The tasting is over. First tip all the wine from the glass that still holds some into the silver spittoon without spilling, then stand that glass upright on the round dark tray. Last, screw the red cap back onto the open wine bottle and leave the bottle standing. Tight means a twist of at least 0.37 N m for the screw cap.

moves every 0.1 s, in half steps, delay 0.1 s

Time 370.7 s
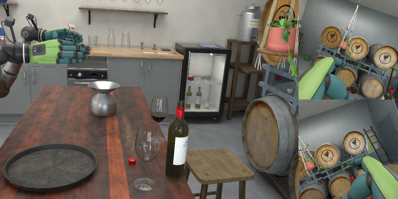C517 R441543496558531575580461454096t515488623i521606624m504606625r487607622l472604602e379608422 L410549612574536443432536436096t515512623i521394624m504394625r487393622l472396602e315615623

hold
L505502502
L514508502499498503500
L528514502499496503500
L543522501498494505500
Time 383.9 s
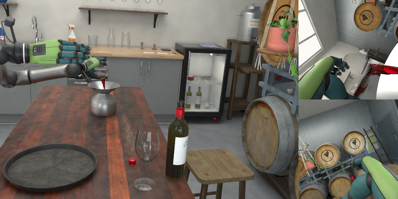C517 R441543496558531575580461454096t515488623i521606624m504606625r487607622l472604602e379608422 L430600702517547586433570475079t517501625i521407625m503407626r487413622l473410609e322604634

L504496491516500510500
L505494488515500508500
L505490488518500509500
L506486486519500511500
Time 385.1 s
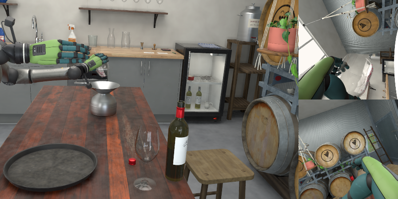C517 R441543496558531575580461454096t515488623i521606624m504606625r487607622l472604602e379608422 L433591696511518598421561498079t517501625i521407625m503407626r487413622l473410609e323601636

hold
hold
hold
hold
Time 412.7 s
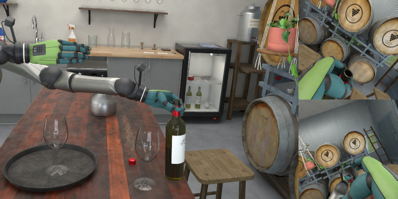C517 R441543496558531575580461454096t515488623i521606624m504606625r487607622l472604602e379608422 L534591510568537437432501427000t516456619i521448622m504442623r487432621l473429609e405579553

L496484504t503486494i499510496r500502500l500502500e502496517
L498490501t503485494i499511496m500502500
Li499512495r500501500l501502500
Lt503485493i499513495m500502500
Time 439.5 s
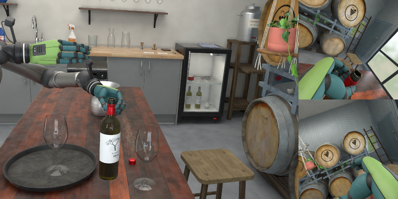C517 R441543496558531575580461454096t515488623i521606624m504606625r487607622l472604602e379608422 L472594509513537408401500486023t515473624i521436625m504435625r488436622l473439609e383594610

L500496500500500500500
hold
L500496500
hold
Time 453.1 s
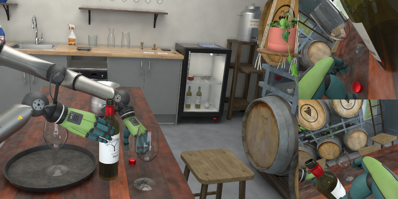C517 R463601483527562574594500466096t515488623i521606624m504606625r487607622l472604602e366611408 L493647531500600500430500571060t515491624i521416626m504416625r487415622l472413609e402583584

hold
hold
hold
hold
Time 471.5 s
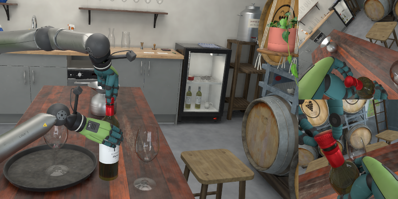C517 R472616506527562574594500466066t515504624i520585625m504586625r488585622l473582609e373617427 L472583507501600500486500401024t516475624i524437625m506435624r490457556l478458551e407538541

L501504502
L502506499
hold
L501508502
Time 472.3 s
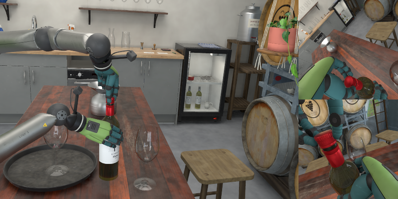C517 R472616506527562574594500466066t515504624i520585625m504586625r488585622l473582609e373617427 L472583507500600500486500401024t515475624i524437625m506435624r490457556l478458551e406538540

L500506500
L500508500
hold
hold
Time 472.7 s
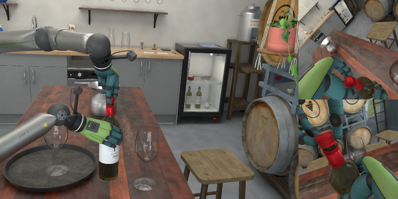C517 R472616506527562574594500466066t515504624i520585625m504586625r488585622l473582609e373617427 L472583507501600500486500401024t515474624i523437625m506435624r490457556l478458551e406538540

L504506500
L506504499
L504504500
L502502499
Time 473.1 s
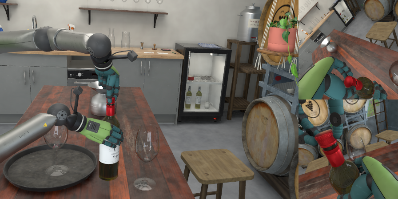C517 R472616505527562574594500466066t515505624i520586625m504586625r488585622l473582609e373617427 L473583507500600500486500401024t515474624i523437625m506435624r490457556l478458551e406538539

L502502499
hold
L501500497
L499502498
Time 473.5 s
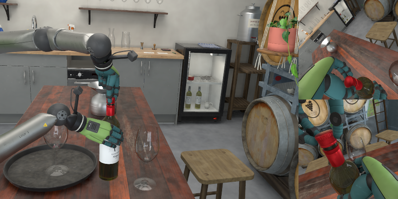C517 R472616505527562574594500466066t515505624i520586625m504586625r488585622l473582609e373617427 L473583507500600500486500401024t515474624i523437625m506435625r490457556l478458551e406538539

L499504498
L500506500
hold
L500506500
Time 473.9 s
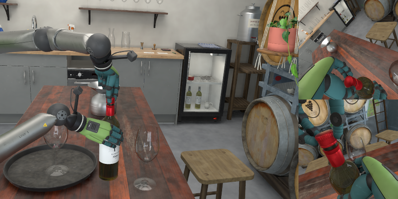C517 R472616505527562574594500466066t515505624i520586625m504586625r488585622l473582609e373617427 L472583506500600500486500401024t515474624i523437625m506435625r490457556l478458551e406538539

L502506499
L499502498
L498504496
L498502496
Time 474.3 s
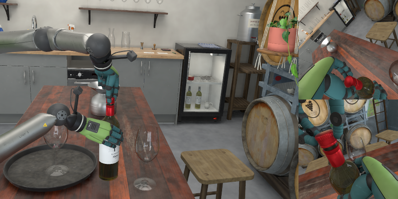C517 R472616505527562574594500466066t515505624i520585625m504586625r488585622l473582609e373617427 L472583506500600500486500401024t515474624i524436625m506435625r490457556l478458551e406538539

L496500497
L497502499
L498500501
L496500500
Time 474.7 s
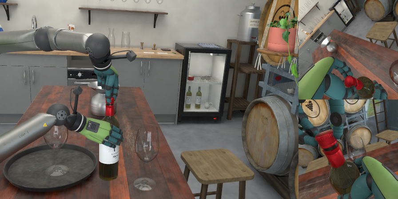C517 R472616505527562574594500466066t515505624i520585625m504586625r488585622l473582609e372617427 L472583506500600500486500401024t515474624i524436625m506435625r490457556l478458551e406538539

L497502499
Rt501533496i500483499m501490499r500495499 L500504500
L500506500
L500508500
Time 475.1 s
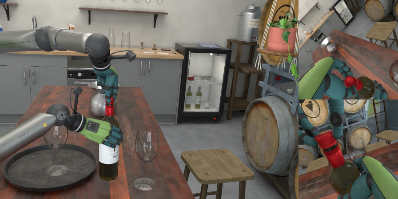C517 R472616505527562574594500466066t515504624i521585625m504586625r487585621l473582609e372617427 L472583507501600500486500401024t516474624i524436625m506435625r490457556l478458551e406538540

hold
L497506499
L498504501
L501504502
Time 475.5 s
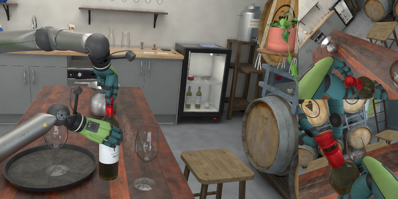C517 R472616505527562574594500466066t515504624i521585625m504586625r487585621l473582609e373617427 L471583507501600500486500401024t516474624i524436625m506435625r490457556l478458551e407538541

hold
L500506500
L500508500
hold
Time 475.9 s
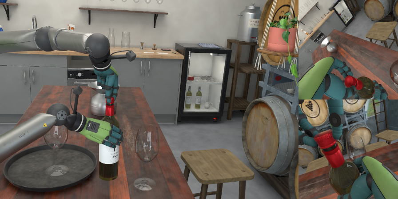C517 R472616506527562574594500466066t515504624i521585625m504586625r487585621l473582609e372617427 L472583507501600500486500401024t516474624i524436625m506435625r490457556l478458551e407538541

hold
L499504503
hold
L501506502
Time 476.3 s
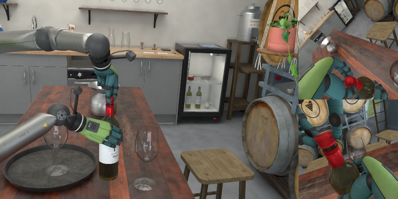C517 R472616506527562574594500466066t515504624i521585625m504586625r487585621l473582609e373617427 L472583507501600500486500401024t516474624i524436625m506435625r490457556l478458551e407538541

L503508501
L501508502
Rt502533496r500495500
L501506506
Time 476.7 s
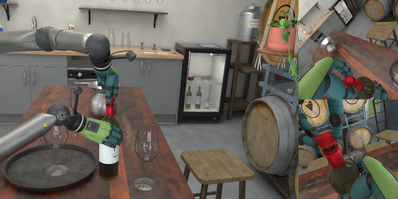C517 R472616506527562574594500466066t515504624i521585625m504586625r487585621l473582609e373617427 L472583507501600500486500401024t516474624i524436625m506435624r490457556l478458551e407538541

L502506504
L503506501
hold
hold
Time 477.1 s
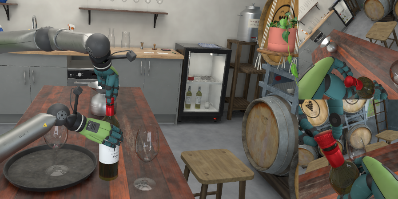C517 R472616505527562574594500466066t515504624i521585626m504586625r487585621l473582609e373617427 L472583507500600500486500401024t516474624i524436625m506435624r490457556l478458551e407538541

L501506502
L501506502
L503504505
L504504507
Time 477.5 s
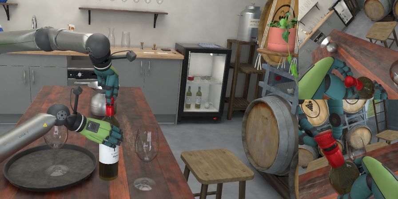C517 R472616506527562574594500466066t515504624i521585626m504586625r487585621l473582609e373617427 L472583507500600500486500401024t516474624i524436625m506435624r490457556l478458551e407538540

L504502507
L505500506
L507502505
hold
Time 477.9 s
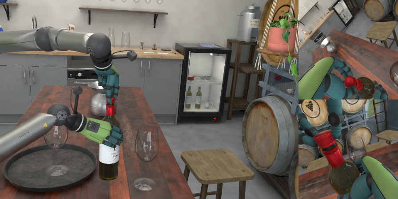C517 R472616506527562574594500466066t516504624i521585626m504586625r487585621l473582609e373617427 L473583507500600500486500401024t516474624i524437625m506435624r490457556l478458551e407538541

L504500503
L501502502
L501504502
L501504502
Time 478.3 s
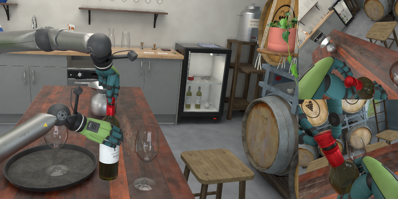C517 R472616506527562574594500466066t516505624i521585626m504586625r487585621l473582609e373617427 L473583507500600500486500401024t515474624i524437625m506435624r490457556l478458551e406538540

L501506502
hold
L505504502
L507502501
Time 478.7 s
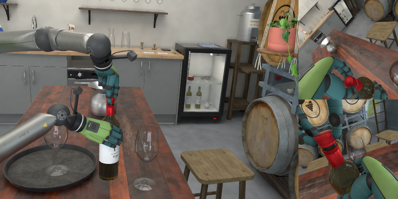C517 R472616506527562574594500466066t516505624i521585626m504586625r487585621l473582609e373617427 L472583507500600500486500401024t515474624i524437625m506435624r490457556l478458551e407539540

L505504502
Rt500532496i499482498m500490499r501494500 L504502503
L503500501
L502502499
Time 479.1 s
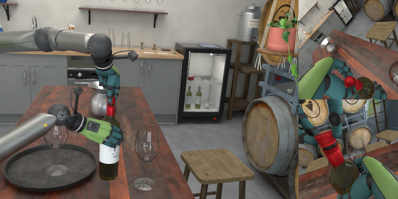C517 R472616506527562574594500466066t516505624i521586626m504586625r487585621l473582609e373617427 L473583507500600500486500401024t515474624i523437625m506435625r490457556l478458551e406539539

L501504502
L501506502
hold
L503506501
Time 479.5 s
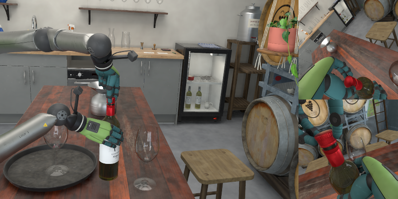C517 R472616505527562574594500466066t516505624i521585626m504586625r487585621l473582609e373617427 L473583507500600500486500401024t515474624i523437625m506435625r490457556l478458551e406539539

L504504500
L504504498
L502504499
L499500498
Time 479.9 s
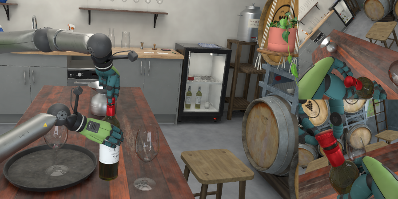C517 R472616505527562574594500466066t516505624i521586625m504586625r487585621l473582609e373617427 L473583506500600500486500401024t515474624i523437625m506435625r490457556l478458551e406539538

L500502500
L502502499
Rt499532496r501494499 L499500498
hold
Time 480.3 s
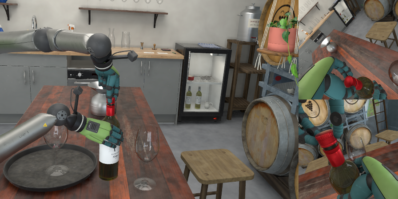C517 R472616505527562574594500466066t516505624i521585625m504586625r487585621l473582609e373617427 L473583506500600500486500401024t515474624i523436625m506435625r490457556l478458551e406539538

L499504498
hold
L502506499
L502506499
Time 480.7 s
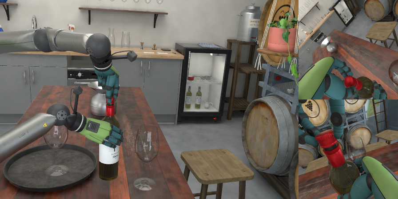C517 R472616505527562574594500466066t515505624i521585625m504586625r487585621l473582609e373617427 L472583506500600500486500401024t515474624i524436625m506434625r490457556l478458551e406539538

L499504498
L496502497
hold
L500502500
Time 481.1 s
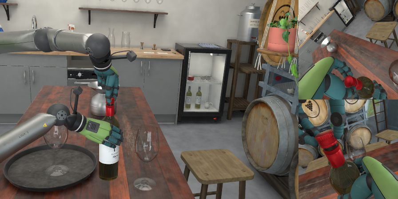C517 R472616505527562574594500466066t515505624i521585625m504586625r487585621l473582609e373617427 L472583506500600500486500401024t515474624i524436625m506434625r490457556l478458551e406539539

L498500501
L497502499
L499504498
L501506497
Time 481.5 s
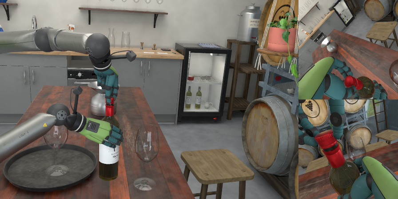C517 R472616505527562574594500466066t514504624i521585625m504586625r487585621l473582609e372617427 L472583506500600500486500401024t516474624i524436625m506434625r490457556l478458551e406539539

hold
L498506496
hold
L497504499
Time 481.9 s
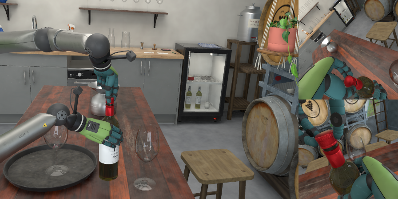C517 R472616505527562574594500466066t514504624i521585625m504586625r487585621l473582609e373617427 L472583506501600500486500401024t516474624i524436625m506434625r490457556l478458551e406539539

hold
L498502501
L496500502
Rt502533496 L498502501
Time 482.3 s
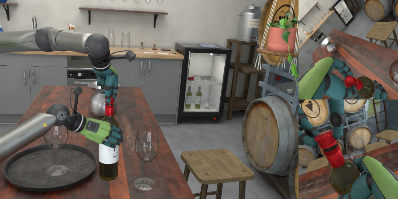C517 R472616505526562574594500466066t514504624i521585625m504586625r488585621l473582609e372617427 L471583506500600500486500401024t516474624i524436625m506434625r490457556l478458551e407539540

L498502501
L496500502
L499502503
L501504502
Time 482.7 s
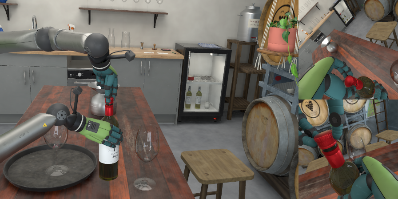C517 R472616506527562574594500466066t514504624i521584625m504586625r488585621l473582609e372617427 L471583507501600500486500401024t516474624i524436625m506434625r490457556l478458551e407539541

L498506501t501477493
L498506501
L500508500
hold
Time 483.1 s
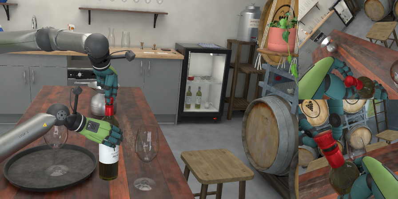C517 R472616506527562574594500466066t515504624i521585625m504586625r488585621l473582609e372617427 L471583507501600500486500401024t516474624i524436625m506435625r490457556l478458551e407539542

L500510500
L501508502
hold
hold
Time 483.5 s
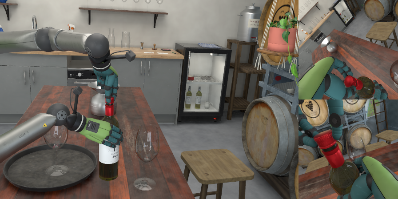C517 R472616506527562574594500466066t515504624i521585625m504586625r488585621l473582609e372617427 L471583507501600500486500401024t516474624i524436625m506435624r490457556l478458551e407539541

L500508500
L504508503
L509508509
L507506510
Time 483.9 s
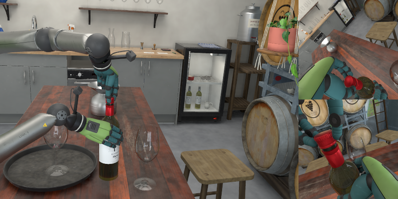C517 R472616506527562574594500466066t515504624i521585625m504586625r488585621l473582609e373617427 L472583507500600500486500401024t515474624i524436625m506435624r490457556l478458551e407539541

L504504507
L504504503
L503506501
L501506502
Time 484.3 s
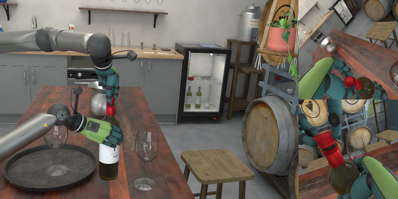C517 R472616506527562574594500466066t516504624i521585625m504586625r488585621l473582609e373617428 L472583507500600500486500401024t515474624i523437625m506435624r490457556l478458551e407539541

hold
L502508504
L502506504
L506504504
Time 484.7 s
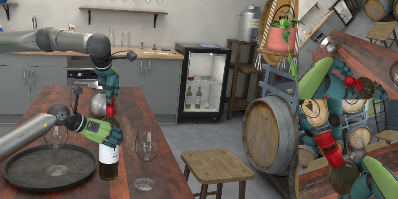C517 R472616506527562574594500466066t516504624i521585625m504586625r488585621l473582609e373617428 L472583507500600500486500401024t515474624i523437625m506435624r490457556l478458551e407539541

L507504505
hold
hold
L504504504
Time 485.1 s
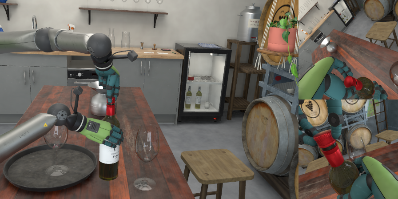C517 R472616506527562574594500466066t516504624i521585625m504586625r488585621l473582609e373617428 L473583507500600500486500401024t515474624i523437625m506435624r490457556l478458551e407539540

hold
hold
L501504502502520499500
L500504500502544499500t503478493i498510497m501507497
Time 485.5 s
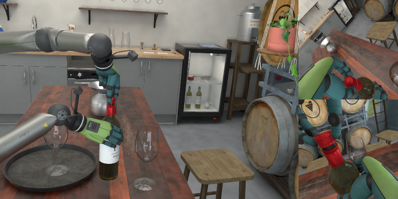C517 R472616506527562574594500466066t516504624i521585625m504586625r488585621l473582609e373617428 L473583507500600500484500401024t515474624i523437625m506435624r490457556l478458551e407539540

L499504503499568498500
L500502500499590498500e510480609
L499502503499598498500e503482608
L499502503500598500500i499510497m500506498e497492605
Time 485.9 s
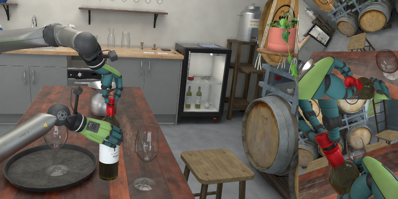C517 R472616506527562574594500466066t516504624i521585625m504586625r488585621l473582609e373617427 L473583507501600500434501425024t516475624i523436625m507435624r490457556l478458551e409536558

L501502502500600500500e493500602
L501502502499600498500t501479494e489508595
L499500503499600498500e487518589
L499500503499600498500e485526577
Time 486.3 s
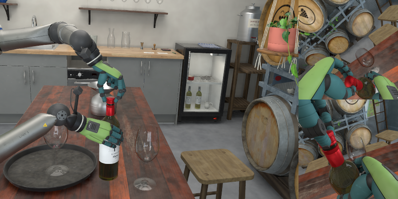C517 R472616505527562574594500466066t516504624i521585625m504586625r488585621l473582609e373617427 L472584506500600500400500491024t516474624i524436625m507435624r490457556l478458551e408535579

L501500502499594498500e488528560
L501500502499592498500e490532543
L502500504499590498500
L502500504499586498500
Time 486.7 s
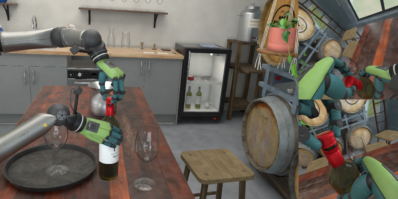C517 R472616505527562574594500466066t516504624i521585625m504586625r488585621l473582609e372617427 L472584506500600500419500558024t516474624i524436625m507434625r490457556l478458551e405541591

L502500504499588498500
L502500504499590498500
L502500504500592500500
L502500504500596500500
